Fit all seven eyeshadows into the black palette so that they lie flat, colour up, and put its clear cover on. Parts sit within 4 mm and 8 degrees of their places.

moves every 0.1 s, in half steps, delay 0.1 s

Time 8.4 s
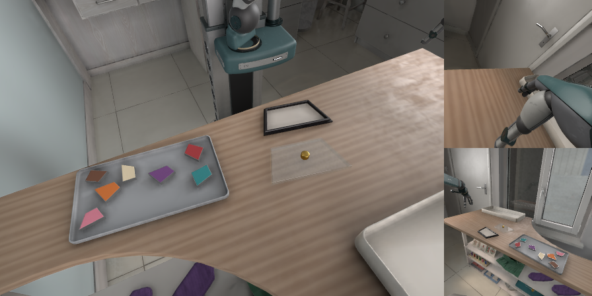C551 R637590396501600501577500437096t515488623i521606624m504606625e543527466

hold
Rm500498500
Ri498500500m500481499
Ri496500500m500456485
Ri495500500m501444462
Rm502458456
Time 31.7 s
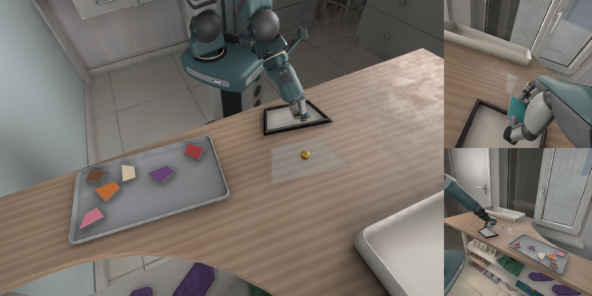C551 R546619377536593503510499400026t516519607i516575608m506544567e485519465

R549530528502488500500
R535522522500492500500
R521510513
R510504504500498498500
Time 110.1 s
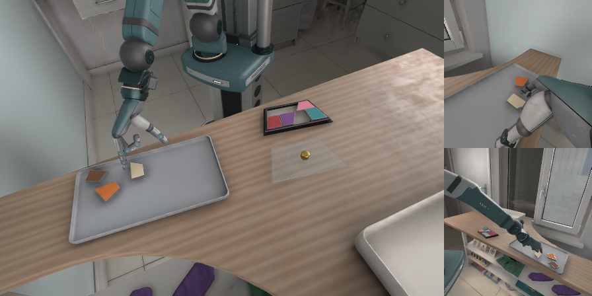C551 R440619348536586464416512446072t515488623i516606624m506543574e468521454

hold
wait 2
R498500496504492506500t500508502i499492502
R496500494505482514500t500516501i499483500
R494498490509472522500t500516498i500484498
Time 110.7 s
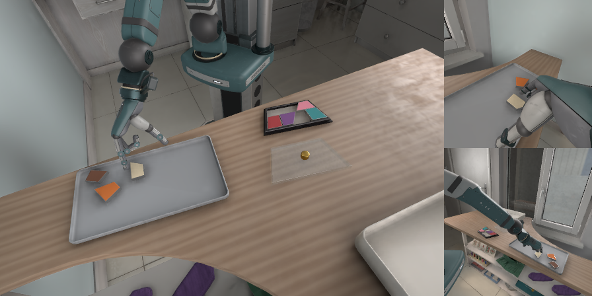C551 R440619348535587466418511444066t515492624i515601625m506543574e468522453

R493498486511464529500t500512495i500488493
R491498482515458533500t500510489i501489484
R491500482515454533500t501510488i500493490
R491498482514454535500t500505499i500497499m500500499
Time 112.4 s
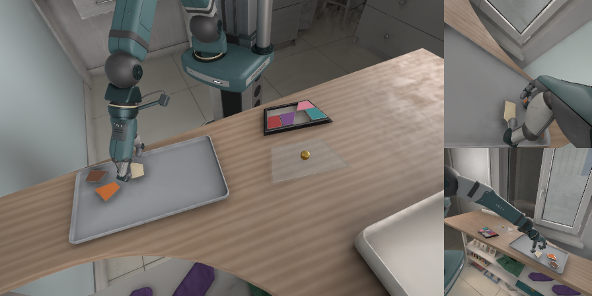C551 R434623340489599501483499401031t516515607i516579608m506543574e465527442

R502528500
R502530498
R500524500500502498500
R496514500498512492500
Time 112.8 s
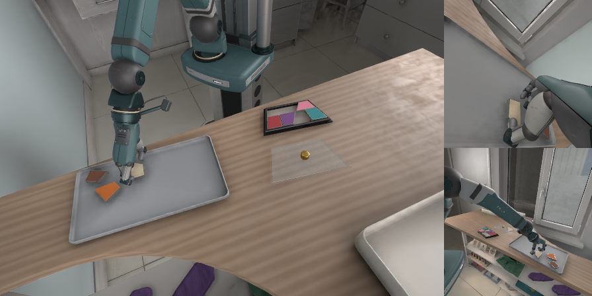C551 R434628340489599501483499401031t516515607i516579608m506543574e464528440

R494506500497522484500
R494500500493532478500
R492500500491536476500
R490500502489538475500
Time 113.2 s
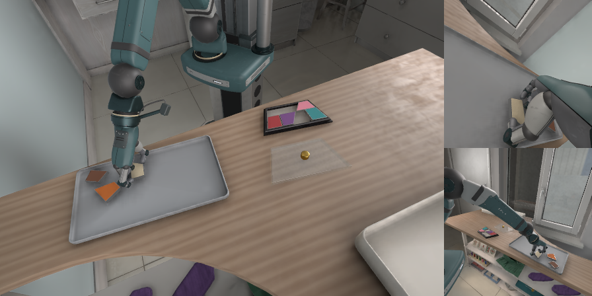C551 R434630340499600500470499405031t516515607i516579608m506543574e463528439

R490500504487538475500
R492500504485538475500
R492500504485536477500
R492500504483534477500
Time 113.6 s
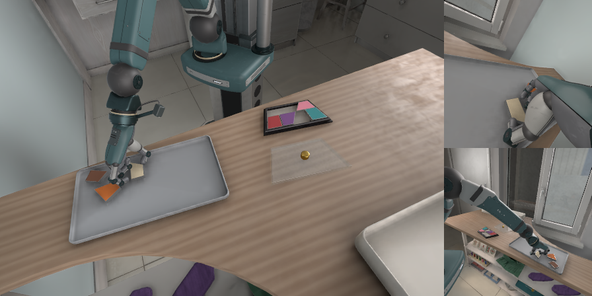C551 R433629340515598489445499417031t515515607i516579608m506543574e462528440

R494500504481532479500
R496502504485526483500
R496500502488516489500
R498498500496504498500
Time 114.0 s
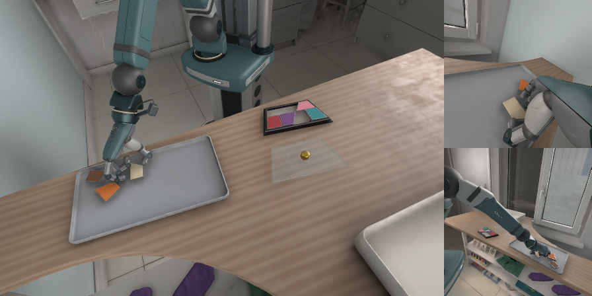C551 R432630340525593473427500431031t515515607i516579608m506543574e462527441

R500494500504494504500
R502486500508490506500
R502478500506492504500
R500484500
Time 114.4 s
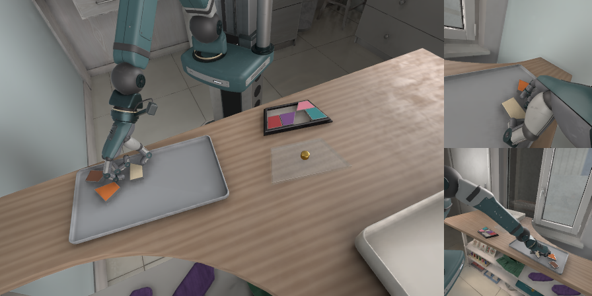C551 R432628340524593474428499431031t515515607i516579608m506543574e463527442

R500494500
hold
hold
R500500498501486512500i500499500
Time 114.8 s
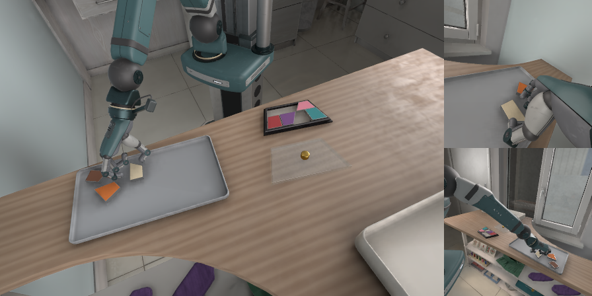C551 R432626340524594476429500430031t515515607i516579608m506543574e463526443

R498500498503474524500
R498500498505464532500
R498500498506460538500
R498500496506456542500
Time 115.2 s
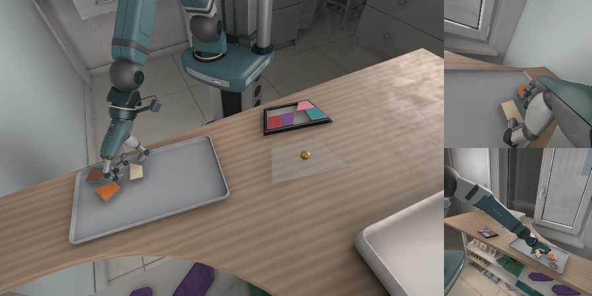C551 R431626340514597480441492419031t515515607i516578608m506543574e463526442

R500500496506456542500
R500500498506458542500
R500500498506460542500
R500500498504460542500
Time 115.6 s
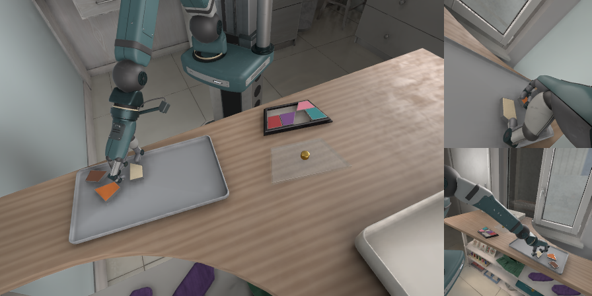C551 R430626339489598485473483405031t515515607i516578608m506543574e464526442

R500500496504460544500
R500500498506460544500
R500500498506462544500
R498500498506462546500
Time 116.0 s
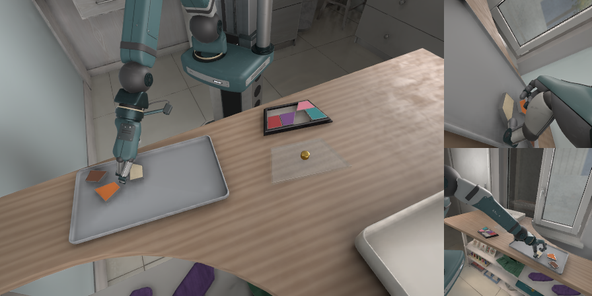C551 R429626339464591482506483402031t515515607i516578608m506543574e464526442

R498502498506462546500
R500502500506466544500
R500504500504470540500
R500512500503482526500
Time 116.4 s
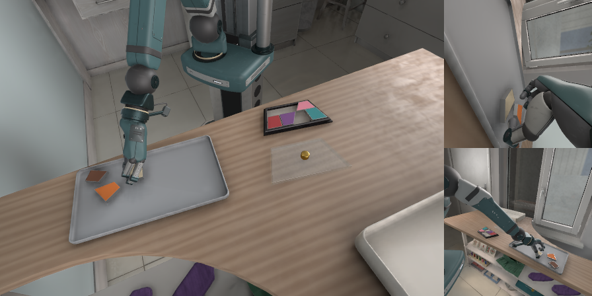C551 R428626338442577473536494407031t515515607i516578608m506543574e465527442

R498524500
R498518502506506490500
R498506502511516474500
R500498504514526465500
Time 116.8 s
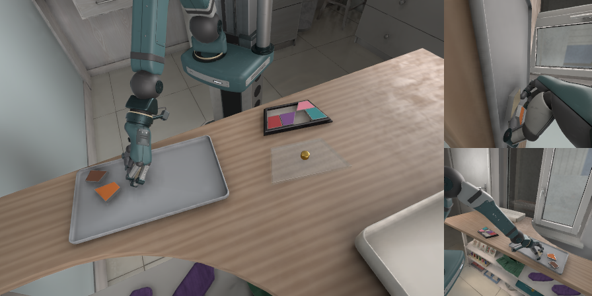C551 R428629338437572470543500409031t515515607i516578608m506543574e465528440

R500498506512530460500
R500498506510534460500
R500498506508536462500
R500498508506536464500
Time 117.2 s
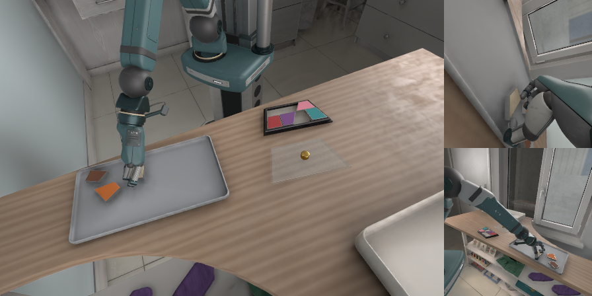C551 R428629340455588488523499403031t515515607i516578608m506543574e464528440

R500500508504538466500
R502498508500540466500
R504500508497540468500
R504500508495542468500
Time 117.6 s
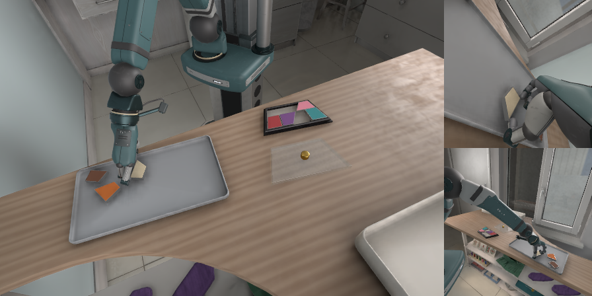C551 R429629341474597499500499400031t515515607i516578608m506543574e463528439

R504500510493542470500
R504500508491542470500
R506500508489542471500
R506500508487540471500
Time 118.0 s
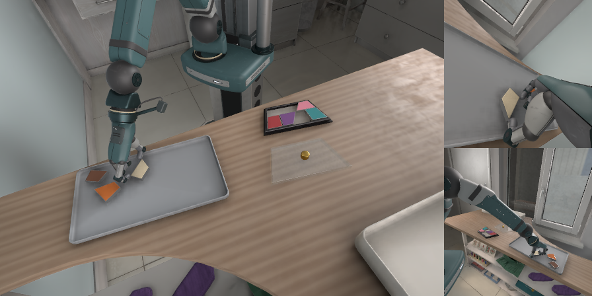C551 R431630344499600499466499406031t515515607i516578608m506543574e463527441

R506500508485540473500
R506500508483540473500
R506500506481536475500
R506500504483530481500
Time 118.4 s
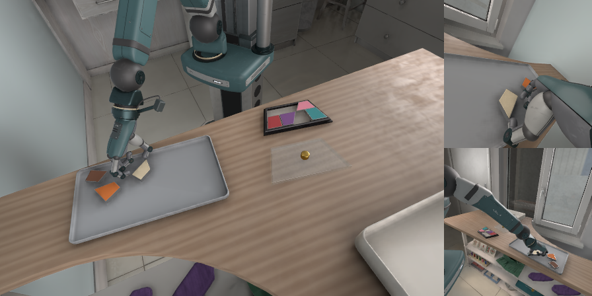C551 R433630345517598487440500420031t515515607i516578608m506543574e463526443

R504500502487520487500
R502498500496506496500
R500496500502496502500
R498486500504494504500
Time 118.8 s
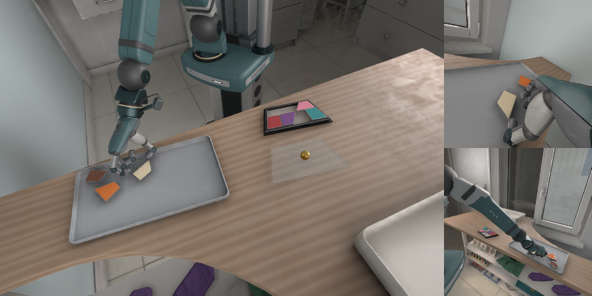C551 R434629345524594475429499430031t515515607i516578608m506543574e464525444

R498480500504496504500
R500484500
hold
R500498500500500500500
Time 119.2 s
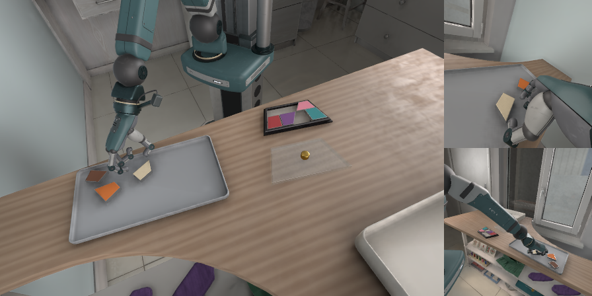C551 R434626345522595478432499427031t515515607i516578608m506543574e464525446

hold
R500500500500498502500t500497505i499504505
R504500496504486510500
R508500492509472520500t500497503
R510498490511460529500
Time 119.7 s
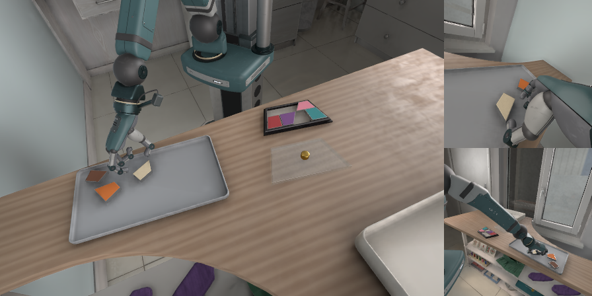C551 R434626345521596480434498424035t515513611i515581612m506543574e464525446

R512498491512454535500
R514500491512452535500
R515500489512450537500
R514500491512450537500
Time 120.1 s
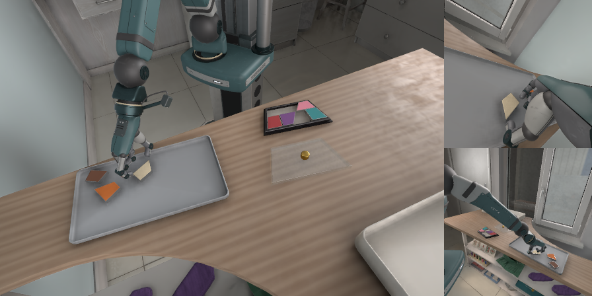C551 R436626343503600492462493408036t515512611i515582613m506543574e465525444

R514500491510452537500
R514500493510454535500
R512502493509458530500
R510508494507470522500
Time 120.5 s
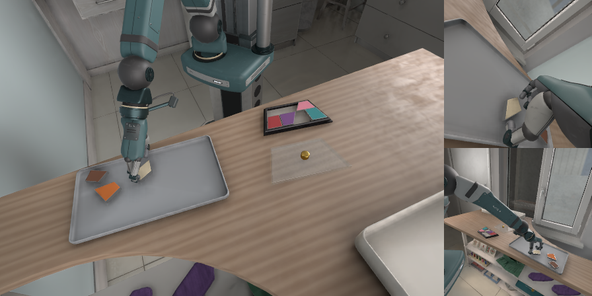C551 R437626342479598496497496400036t515512611i515582613m506543574e466526443

R506512496504484510500
R502510498502504494500
R498504498501522480500
R496500498499534472500
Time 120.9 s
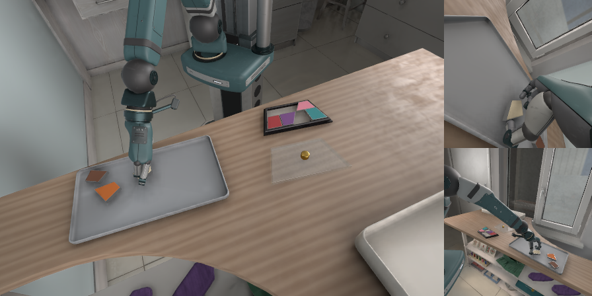C551 R438628341471596497510499400036t515512611i515582613m506543574e466527441

R496500498497540470500
R498500500497542468500
R498500500495542470500
R496500500491542470500
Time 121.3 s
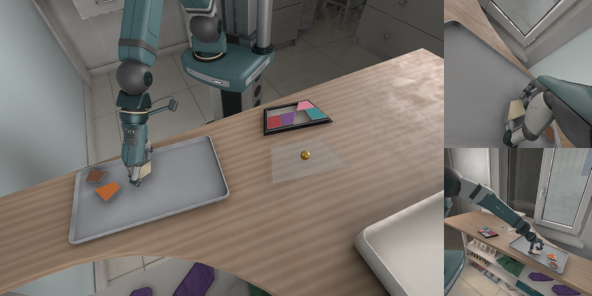C551 R439628340491600501483499401036t515512611i515582613m506543574e465527440

R496500500489542471500
R496500502487542471500
R496500502485542473500
R496500502481540473500
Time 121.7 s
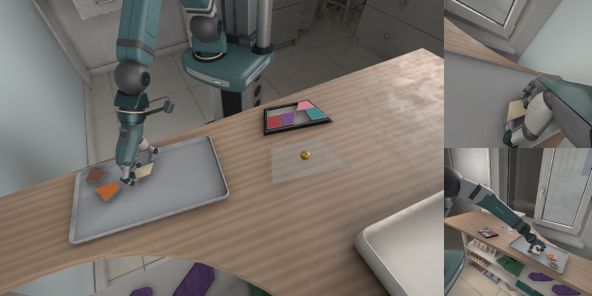C551 R439628340512599494454500411036t515512611i515582613m506543574e465527441

R498502502479540473500
R498502504477538473500
R498502504475536475500
R498502504471534475500
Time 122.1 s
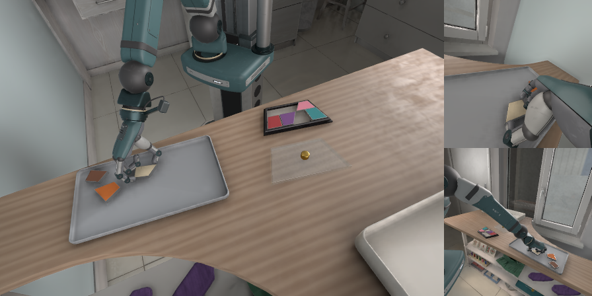C551 R439628340526593474431499428036t515512611i515582613m506543574e465526442

R498504504471532477500
R498504504475524481500
R498502502483516487500
R498498500494504496500
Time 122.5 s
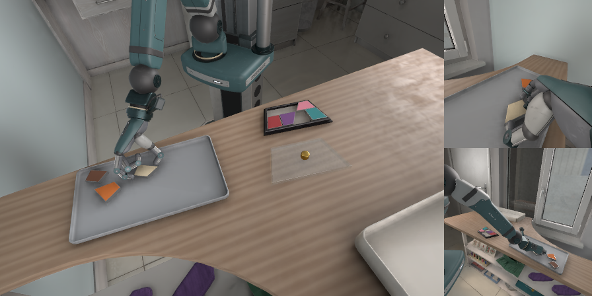C551 R439628340532581451417500445036t515512611i515582613m506543574e465526443

R500494500504496504500
R500486500508494506500
R500478500506494504500
R500484500
